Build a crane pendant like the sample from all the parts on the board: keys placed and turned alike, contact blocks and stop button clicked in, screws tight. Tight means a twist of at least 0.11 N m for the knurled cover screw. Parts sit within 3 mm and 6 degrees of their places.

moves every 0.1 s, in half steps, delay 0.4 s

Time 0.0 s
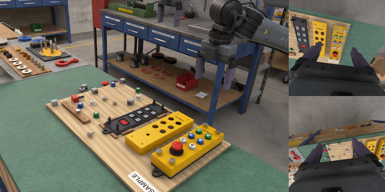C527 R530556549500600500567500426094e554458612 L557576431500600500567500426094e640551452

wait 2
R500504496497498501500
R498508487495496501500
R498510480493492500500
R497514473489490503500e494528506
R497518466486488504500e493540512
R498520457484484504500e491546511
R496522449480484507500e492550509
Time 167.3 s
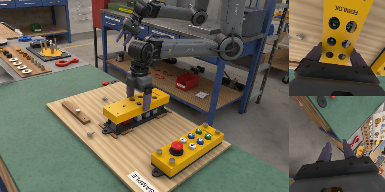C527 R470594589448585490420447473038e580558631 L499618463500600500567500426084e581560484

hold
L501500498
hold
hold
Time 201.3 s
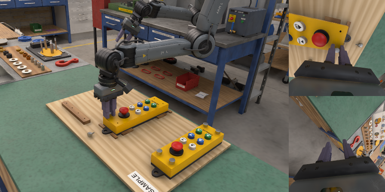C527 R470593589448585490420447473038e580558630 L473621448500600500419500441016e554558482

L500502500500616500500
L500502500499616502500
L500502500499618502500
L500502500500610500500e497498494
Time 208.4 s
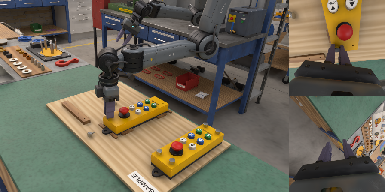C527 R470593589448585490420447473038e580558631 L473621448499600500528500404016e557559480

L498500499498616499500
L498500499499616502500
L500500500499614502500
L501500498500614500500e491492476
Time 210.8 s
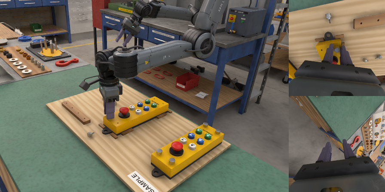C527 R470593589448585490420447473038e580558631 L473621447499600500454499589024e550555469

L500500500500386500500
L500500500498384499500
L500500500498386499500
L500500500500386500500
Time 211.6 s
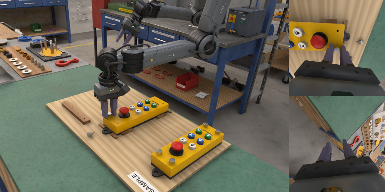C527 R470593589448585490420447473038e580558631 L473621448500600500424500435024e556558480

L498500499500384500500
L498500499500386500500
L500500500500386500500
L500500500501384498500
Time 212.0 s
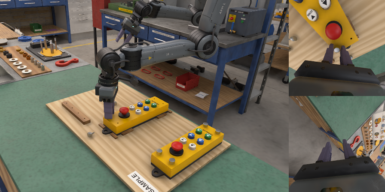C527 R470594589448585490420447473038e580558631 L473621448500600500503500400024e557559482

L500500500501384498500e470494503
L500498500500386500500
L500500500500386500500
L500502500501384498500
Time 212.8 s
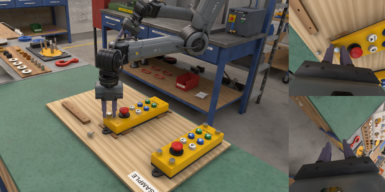C527 R470594590448585490420447473038e580558631 L473622447499600500597501525024e548557484

L501500498498384499500e498500499
L498498499500386500500e500502500
L500500500500386500500e500500500
L501500498500392500476e500500500
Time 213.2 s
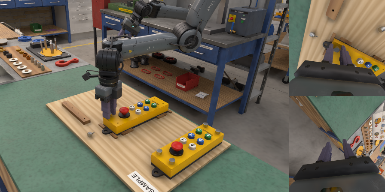C527 R470593589448585490420447473038e580558631 L473621448500600501540499591024e542555486

L499500502500434500500
L499500502500478500500
hold
hold
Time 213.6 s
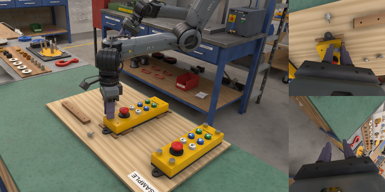C527 R470593589448585490420447473038e580558631 L473621447500600500455500589024e542554486

hold
L500500500500508500500
L500500500500550500500
L501500498500594500500e541514482
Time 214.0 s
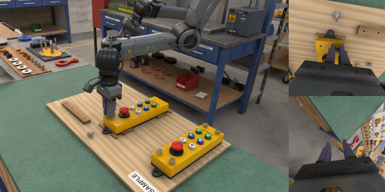C527 R470593589448585490420447473038e580558630 L473621448499600500439500579016e541554487

L501500498500612500500
L501500498500616500500
L500500500500618500500
L500500500499616502500
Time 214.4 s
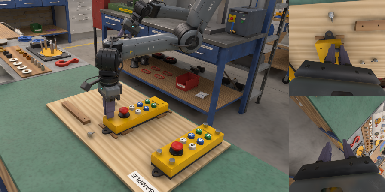C527 R470593590448585490420447473038e580558630 L473621448500600500462500592016e543555486

L501500498499616502500
L501500498500618500500
L501500498500618500500
L501500498500616500500
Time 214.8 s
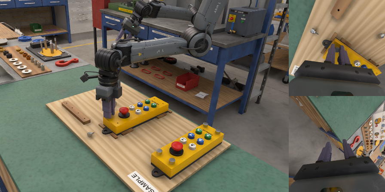C527 R470594589448585490419447473038e580558631 L473621448500600500548500588016e551557483

L501500498499616502500
L500500500499616502500
L500500500500616500500
L500500500500616500500
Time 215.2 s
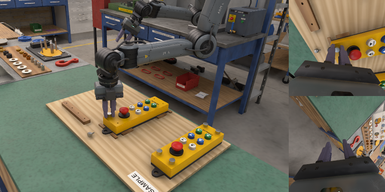C527 R470593589448585490420447473038e580558631 L473621448500600500598500517016e555559482

L500500500500614500500
L500500500500614500500
L500500500500616500500
L499500497499616502500
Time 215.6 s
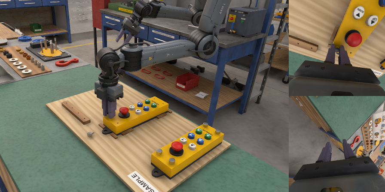C527 R470593589448585490420447473038e580558631 L473621448500600500575500433016e557559481

L499500497499614502500e485494475
L501500498500614500500
L500500500498616499500
L498500499498616499500
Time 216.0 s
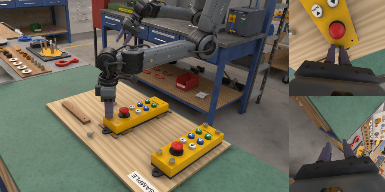C527 R470593589448585490420447473038e580558631 L473621448500600500495500400016e556558479

L498500499500614500500
L501500498500614500500e490488466
L501500498500616500500e497494485
L500500500500616500500e499498495
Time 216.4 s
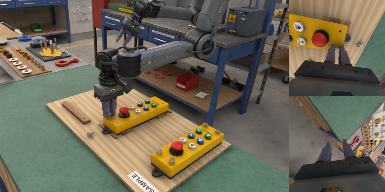C527 R470593589448585490420447473038e580558630 L473621448500600500419500442016e552557473

L500500500499614502500e501500498
L500500500499616502500e502502501
L500500500500616500500e501500498
L500500500500608500500e501500498
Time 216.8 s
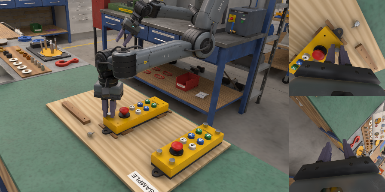C527 R470593590448585490419447473038e580558631 L473621448500600500404500527016e549554467

L500500500500566500500
L500500500500522500500
hold
Le504502505
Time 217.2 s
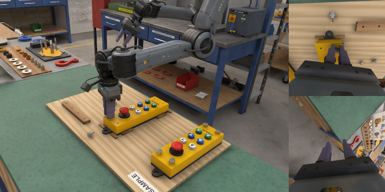C527 R470593589448585490420447473038e580558631 L473621448500600500460500592016e549554467

hold
hold
L500500500500500500510
L500500500500500500508
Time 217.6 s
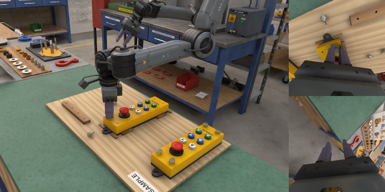C527 R470593589448585490420447473038e580558631 L473621448500600500479500598016e549554466

hold
hold
L500500500500492500500
L500500500500450500500
L500500500500406500500
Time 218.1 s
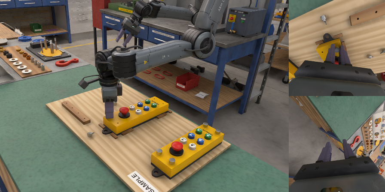C527 R470594589448585490420447473038e580558631 L473621448500600500478500598019e549554467

L502502501500388500500
L500500500500384500500
L500500500500384500500
L500500500500386500500
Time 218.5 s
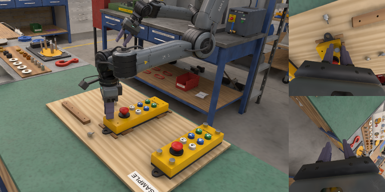C527 R470593589448585490420447473038e580558631 L473621447500600500462500593024e550555469

L500500500500386500500
L500500500498386499500
L500500500498386499500
L500500500500386500500
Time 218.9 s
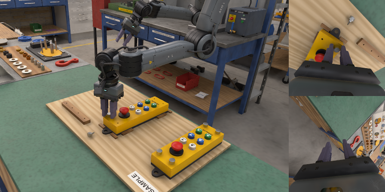C527 R470593589448585490420447473038e580558631 L473622448500600501402500518024e554558477

L500500500500384500500
L499500502500384500500
L500500500500386500500
L498500499500386500500
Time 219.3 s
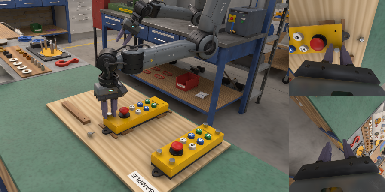C527 R470593589448585490420447473038e580558631 L473622448500600500417500444024e556558480

L498498499500384500500
L500498500501384498500
L500500500501384498500
L500500500498386499500
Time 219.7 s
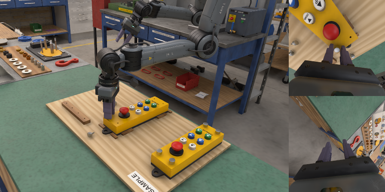C527 R470593589448585490420447473038e580558631 L473622448499600501492501400024e557559482

L500500500498386499500
L500500500500386500500e466492506
L500500500500386500500
L498500499501384498500
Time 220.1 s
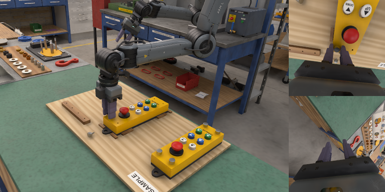C527 R470594589448585490420447473038e580558631 L473621448499600501573501432024e554558483

L500500500501384498500
L500500500500386500500e471490513
L501502503500386500500e490496506
L503502499501386498500e497498501
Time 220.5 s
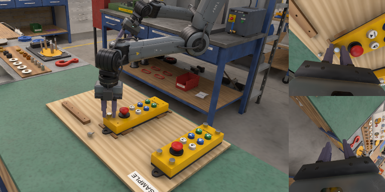C527 R470593590448585490420447473038e580558631 L473622448499600500597501525024e545556485

L501500498500384500500e498498499
L498498499500384500500e501500498
L499500502500384500500e498500499
L500500500500392500476e498500499
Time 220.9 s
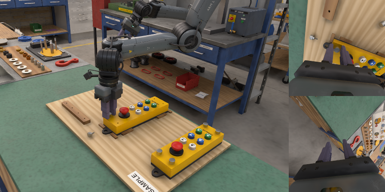C527 R470593590448585490420447473038e580558631 L473622448499600500551500586024e542555487

L500500500500434500500
L501500498500478500500
hold
hold
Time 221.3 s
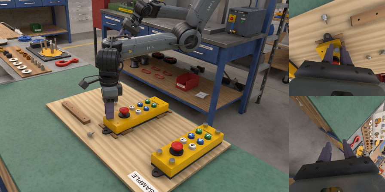C527 R470594589448585490420447473038e580558631 L473622448500600500464500593024e541554487

hold
hold
hold
hold
L500500500
